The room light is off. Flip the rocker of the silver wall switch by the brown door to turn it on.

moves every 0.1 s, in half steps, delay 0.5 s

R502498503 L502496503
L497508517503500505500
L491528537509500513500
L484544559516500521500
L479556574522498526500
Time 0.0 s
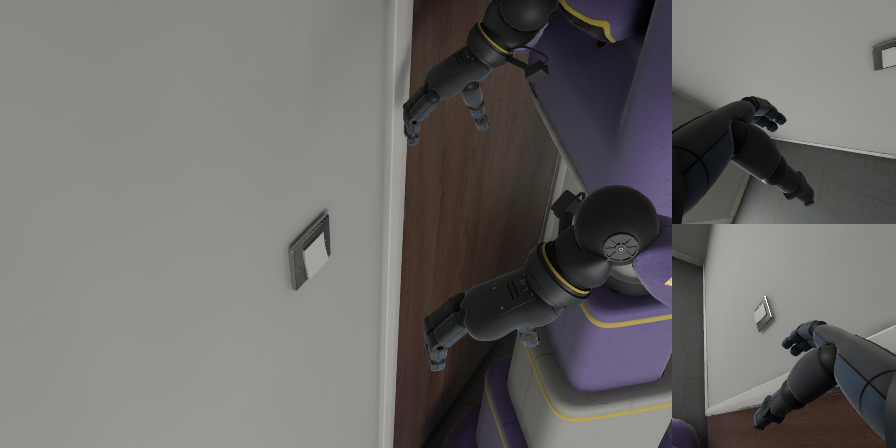C547 R536699481500600499401500483083t517489604i526592607m507592607e574699546 L535688381501600501599499517082t517511604i526408607m507408607e623676369

L476562580524498529500
L476564583524500529500
L474564584526500528500
L474564584527498526500
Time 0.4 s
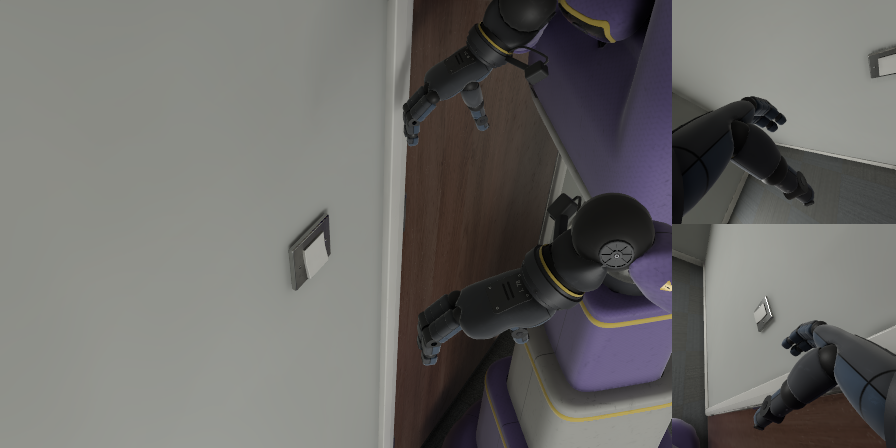C547 R536699481500600500401500483083t517489604i526592607m507592607e574699546 L533692386494600506598505517082t517511604i526408607m507408607e625680371

L476562583528498525500
L477560585530498523500
L478560586532498522500
L478560586532496520500
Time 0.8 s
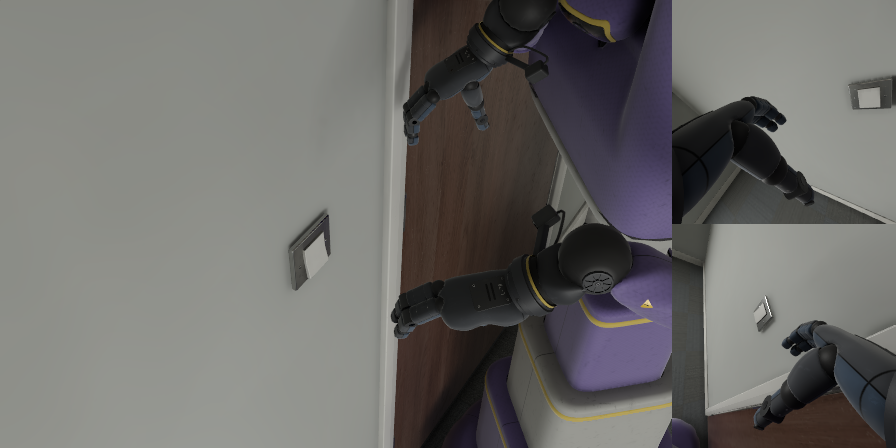C547 R536699481500600500401500483083t517489604i526592607m507592607e574699546 L527706404473593524595522520082t517511604i526408607m507408607e631693386

L481552577528496517500
L484540563523496513500
L490524540515496509500
L498508518
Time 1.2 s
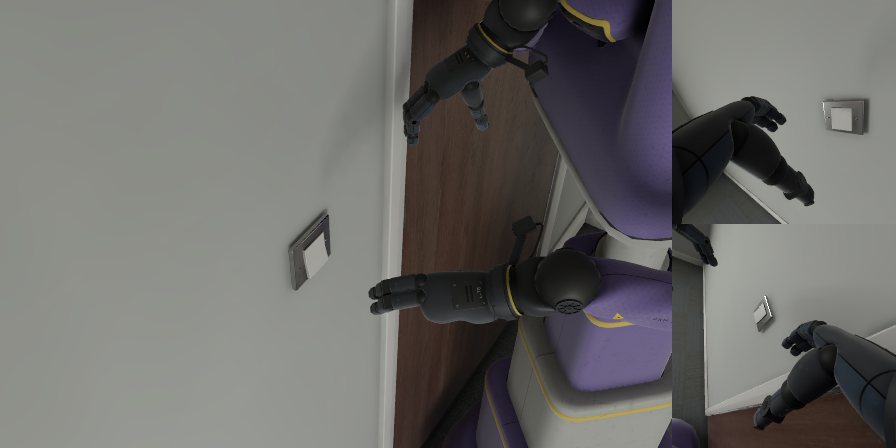C547 R536699481500600500401500483083t517489604i526592607m507592607e574699546 L521720423457579543590533528082t517511604i526408607m507408607e634702403

hold
hold
hold
hold
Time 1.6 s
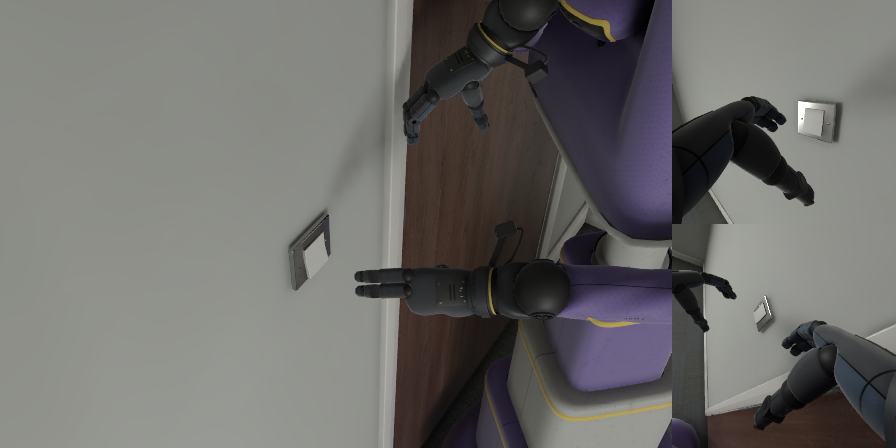C547 R536699481500600500401500483083t517489604i526592607m507592607e574699546 L517731439447564556585537538082t517511604i526408607m507408607e633705414

hold
L504494502
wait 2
L501500504
L488514515
L477528527
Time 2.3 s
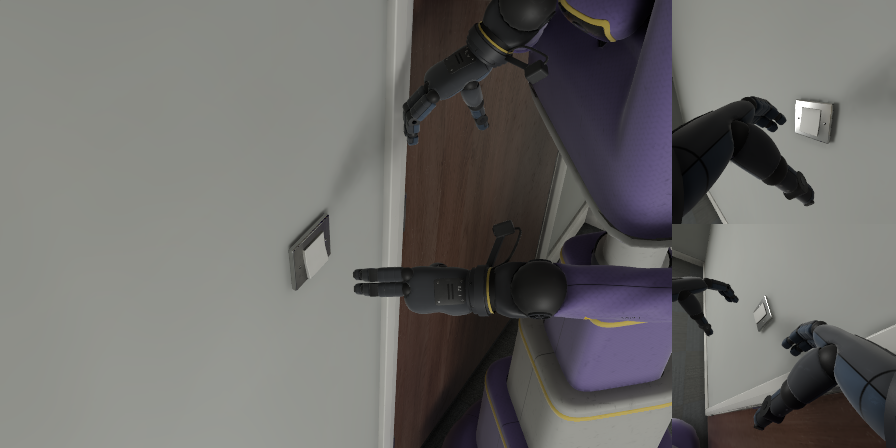C547 R536699481500600500401500483083t517489604i526592607m507592607e574699546 L516731440447563556584537539082t517511604i526408607m507408607e632705415

L470534531
L469532533
L471524529
L475514524
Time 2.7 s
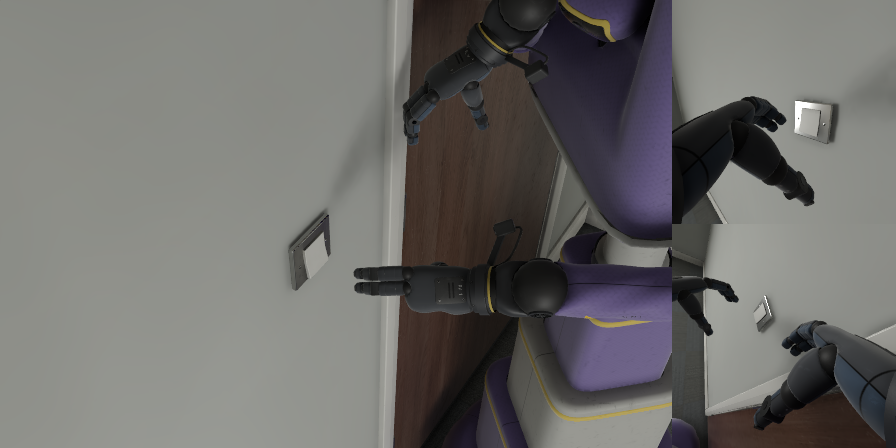C547 R536699481500600500401500483083t517489604i526592607m507592607e574699546 L516731440447563556584537539082t517511604i526408607m507408607e633705416

L480504520
L482500517
L483498514
L484498513
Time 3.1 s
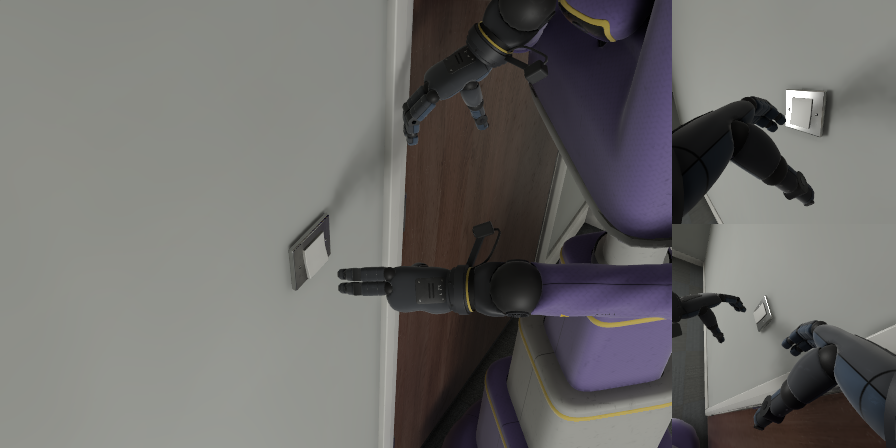C547 R536699481500600500401500483083t517489604i526592607m507592607e574699546 L510738446447563556584537539082t517511604i526408607m507408607e625706419

L489498512
L491498511
L492496510
Li500498500
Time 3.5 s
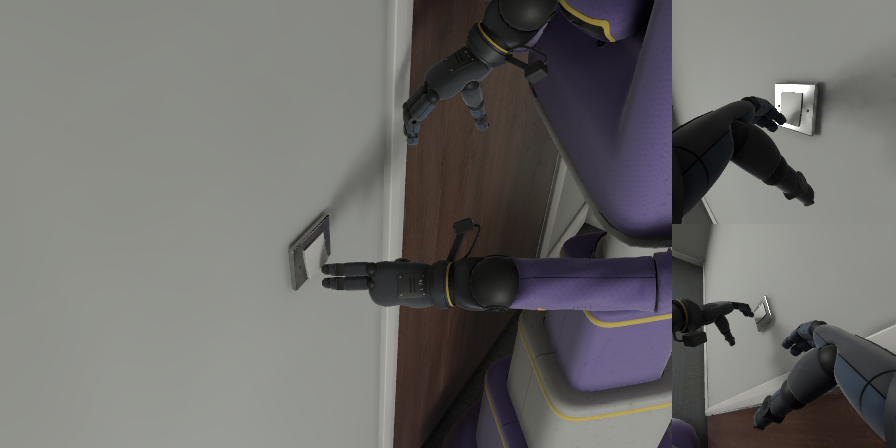C547 R536699481500600500401500483083t517489604i526592607m507592607e574699546 L505741451446563556584537539082t517511604i526408607m507408607e619706422

Li500497500
hold
L497496509
L517492496i500495499
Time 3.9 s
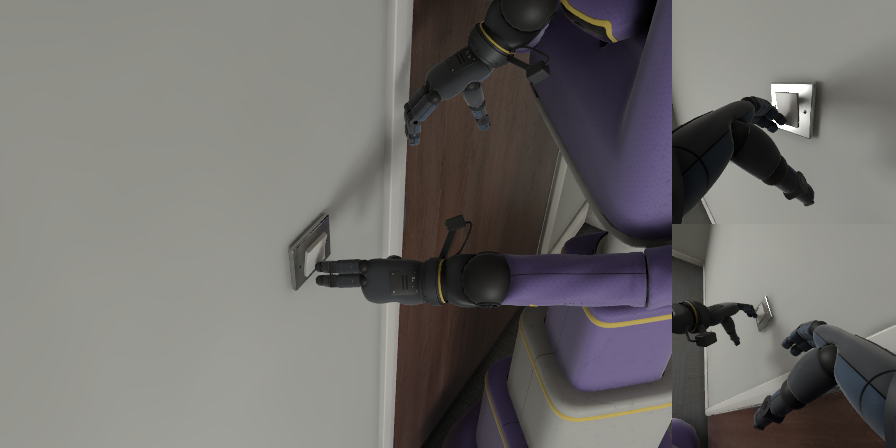C547 R536699481500600500401500483083t517489604i526592607m507592607e574699546 L503741452446563556584537540082t517511604i526410607m507410607e616706424

L541482478
L563470458i500498500
L573458451500502500500i500501500
L568454458i500501500
L551458469
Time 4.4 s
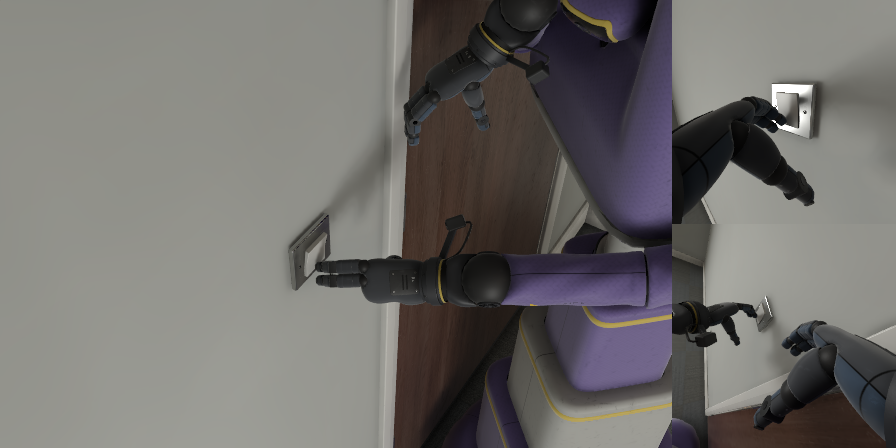C547 R536699481500600500401500483083t517489604i526592607m507592607e574699546 L503740452446562556584537540082t517511604i526409607m507409607e616706424

L525474483
L508490497
hold
L501498502
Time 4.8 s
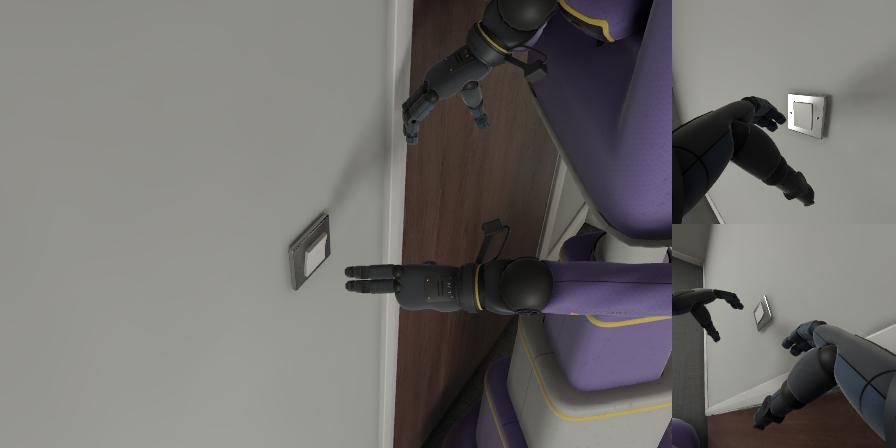C547 R535699481500600499401500483083t517489604i526592607m507592607e574699546 L514735444447563556584537539082t517511604i526407606m507407606e629706418

hold
hold
hold
hold
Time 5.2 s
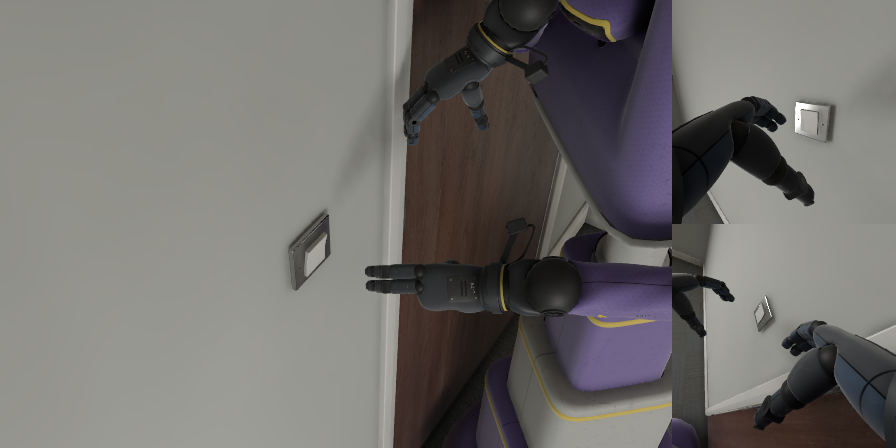C547 R536699481500600500401500483083t517489604i526592607m507592607e574699546 L520729439447563557585537539082t517511604i526408606m507408606e636705415

hold
hold
hold
hold
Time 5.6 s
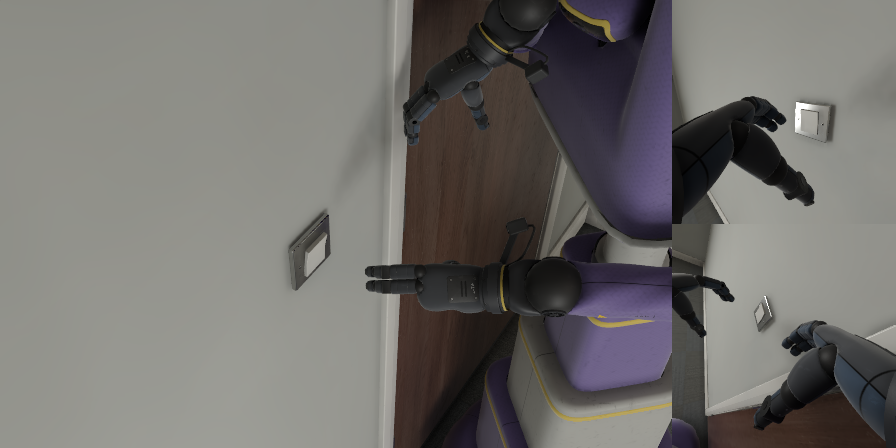C547 R536699481500600500401500483083t517489604i526592607m507592607e574699546 L520729439447563557585537539082t517511604i526408606m507408606e637705415

hold
hold
hold
hold
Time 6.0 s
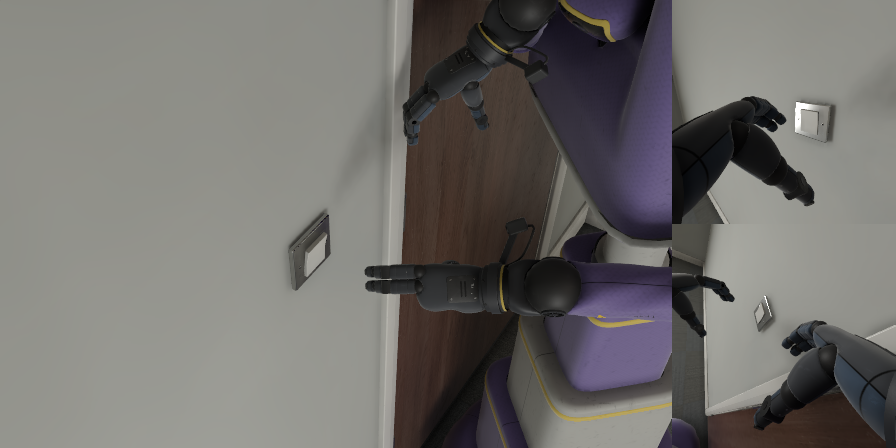C547 R536699481500600500401500483083t517489604i526592607m507592607e574699546 L520729439447563557585537539082t517511604i526408606m507408606e636705415

hold
hold
hold
hold
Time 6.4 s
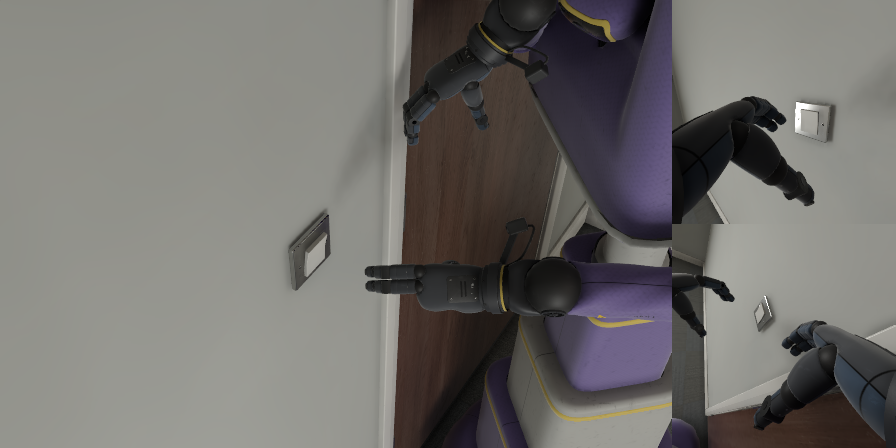C547 R536699481500600500401500483083t517489604i526592607m507592607e574699546 L520729439447563557585537539082t517511604i526408606m507408606e636705415

done
